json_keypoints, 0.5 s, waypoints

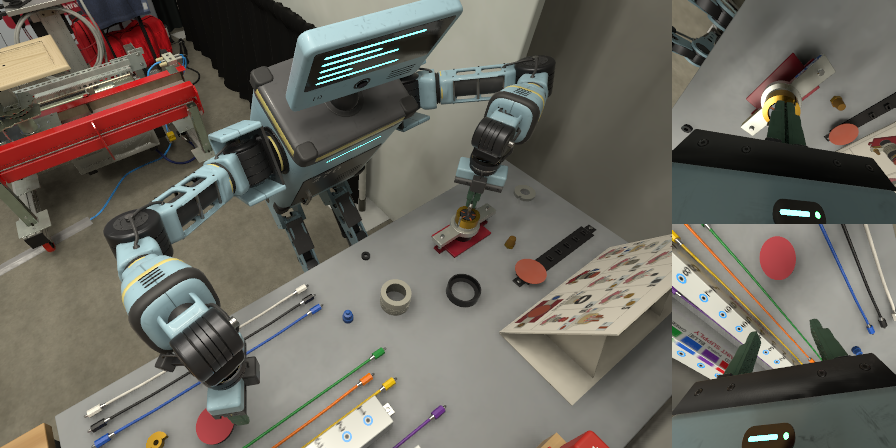R 537 -503 182, 0 0 -100, -90 44 0, 70. L 420 194 117, 0 0 -100, 82 57 0, 2. Base. Camera 818 -472 884, -54 34 -77, 57 82 -4
{"right": {"points": [536.4, -502.8, 301.8, 576.8, -522.5, 181.8, 496.3, -483.0, 181.7]}, "left": {"points": [419.6, 193.7, 236.7, 428.6, 200.0, 116.7, 410.5, 187.6, 116.7]}, "base": [0.0, 0.0, 0.000]}

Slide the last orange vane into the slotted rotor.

{"right": {"points": [536.1, -502.1, 300.8, 576.4, -521.8, 180.8, 495.8, -482.2, 180.8]}, "left": {"points": [419.4, 193.9, 230.7, 427.8, 199.5, 110.7, 411.4, 188.1, 110.7]}, "base": [0.0, -0.1, 0.000]}
